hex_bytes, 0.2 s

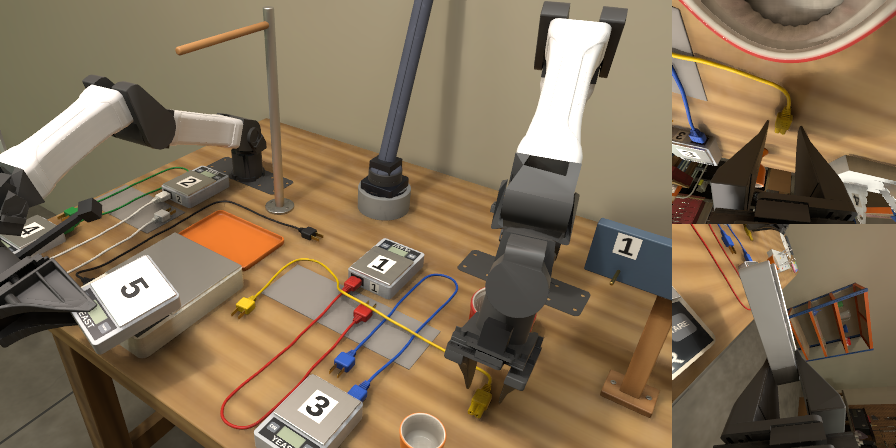R -290 458 515, 77 23 -60, 4 -95 -31, 25. L 188 551 480, -22 93 -30, 86 4 -51, 38. Camera 576, 0 55 84, 100 0 0

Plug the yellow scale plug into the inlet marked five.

93484B63C8168418E1CC883D80D87A8008008007E4
